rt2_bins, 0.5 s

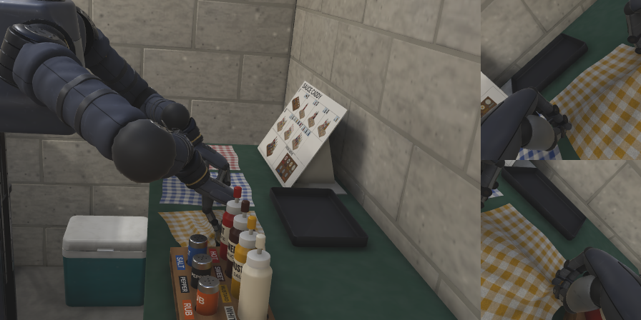R 443 -144 58, 3 0 -100, 99 17 3, 0, tips 15 45 122, 22 56 125, 4 55 124, -13 51 122, -28 53 110. L 444 52 58, 2 -6 -100, -99 15 -2, 0, tips 12 -47 122, 23 -48 125, 3 -57 125, -12 -51 122, -27 -52 109. Base. Camera 300 -1231 605, 15 93 -33, 99 -13 9

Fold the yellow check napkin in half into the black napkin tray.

0 128 129 128 128 128 128 255 128 128 128 128 128 128 128 128 128 128 128 128 128 128 128 128 128 128 128 128 128 255 128 128 128 128 128 128 128 128 128 128 128 128 128 128 128 128 128 128
